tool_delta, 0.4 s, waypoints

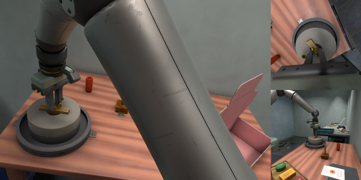R -175 450 510, 0 100 0, -51 0 -86, 19. Camera 1363, 10 56 82, 98 -18 0

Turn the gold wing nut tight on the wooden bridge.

R500500500500500502521
